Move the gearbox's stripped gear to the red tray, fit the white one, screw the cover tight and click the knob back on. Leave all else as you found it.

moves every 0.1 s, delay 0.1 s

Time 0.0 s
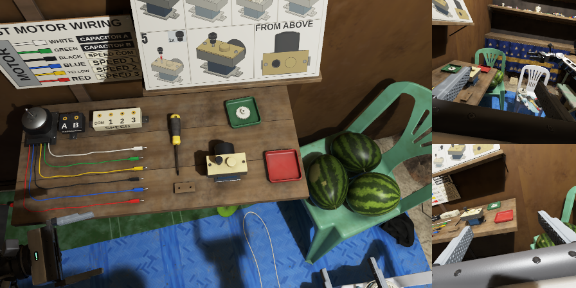C566 R575734275480507598598504520110e545751166 L435708284596507527526509404110e393757222

hold
B504500495
B514500482
B526499465
R500501501 L501501502 B538498451
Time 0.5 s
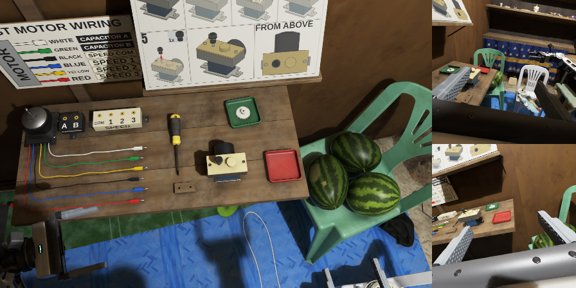C566 R578734275483507598599504516110e544751167 L438708289597507524523509403110e394757226

R501501500 B546498440
B550497435
B550497434
B546497440
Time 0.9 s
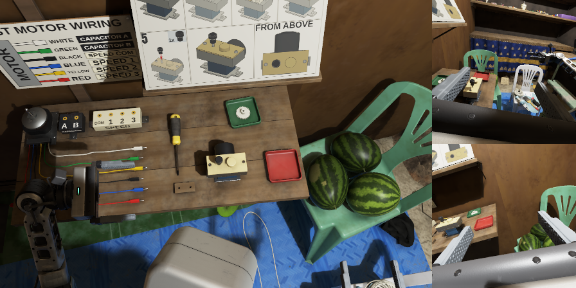C566 R590734276502507600600504498110e537751175 L456708316600507505505509400110e399757259

L500500500 B538498450
B527499463
B515500480
R499499500
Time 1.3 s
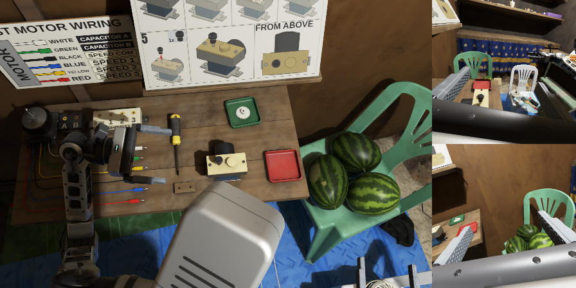C566 R600734275515507599599504484110e533751184 L472709334599507491491509401110e410757289

L498499499
hold
hold
hold
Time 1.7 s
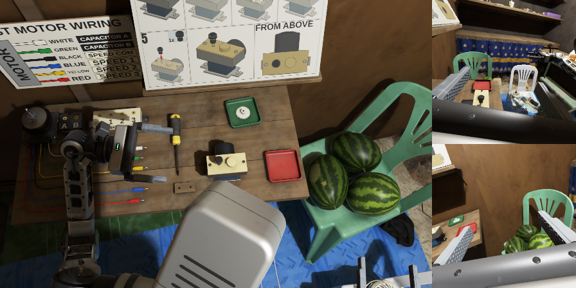C566 R599734276515507599599504484110e533751185 L472708334599507491491509401110e410757290

hold
R500501500
R500505500e500505500 L500505500e500505500
R500513500e500514500 L500514500e500514500
R500520500e500520500 L500521500e500520500
R500522500e500521500 L500522500e500522500
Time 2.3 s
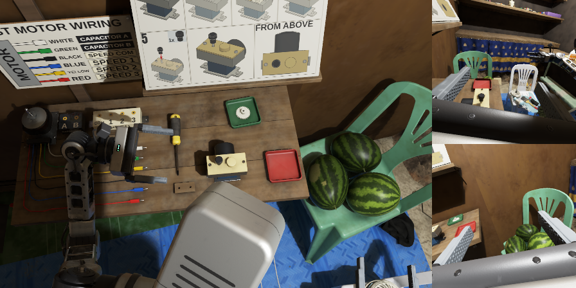C566 R599737276515507599599504484110e532754185 L472711334599507491491509401110e410760290

R500520500e501521499 L500519500e500520501
R500513500e501515499 L500513500e500514502
hold
hold
